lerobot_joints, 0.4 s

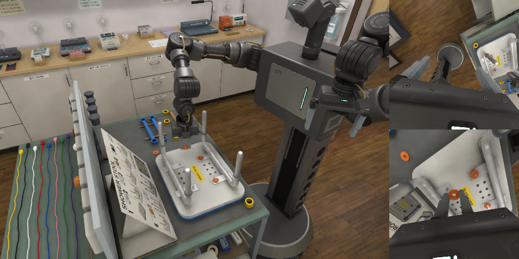R joints 105 22 -114 102 -70 11 104, 520 -174 142, 0 -1 -100, -90 43 0, 25. L joints 160 45 -107 136 -79 58 -141, 301 281 437, 0 0 -100, 64 -76 0, 110. Torso joints 731. Base. Camera 937 552 876, -43 -67 -61, -84 54 -1
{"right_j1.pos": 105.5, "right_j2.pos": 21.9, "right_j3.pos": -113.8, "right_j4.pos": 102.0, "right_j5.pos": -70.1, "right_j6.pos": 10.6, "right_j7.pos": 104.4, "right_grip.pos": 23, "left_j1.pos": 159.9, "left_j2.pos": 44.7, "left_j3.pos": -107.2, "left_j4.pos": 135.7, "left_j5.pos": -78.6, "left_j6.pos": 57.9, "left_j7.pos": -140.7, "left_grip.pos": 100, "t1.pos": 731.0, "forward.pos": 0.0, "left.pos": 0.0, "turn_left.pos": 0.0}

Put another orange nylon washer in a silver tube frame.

{"right_j1.pos": 99.6, "right_j2.pos": 19.2, "right_j3.pos": -115.5, "right_j4.pos": 91.5, "right_j5.pos": -67.3, "right_j6.pos": 8.3, "right_j7.pos": 100.8, "right_grip.pos": 1, "left_j1.pos": 160.0, "left_j2.pos": 44.9, "left_j3.pos": -107.2, "left_j4.pos": 135.8, "left_j5.pos": -78.7, "left_j6.pos": 57.9, "left_j7.pos": -140.7, "left_grip.pos": 100, "t1.pos": 731.0, "forward.pos": 0.0, "left.pos": 0.0, "turn_left.pos": 0.0}
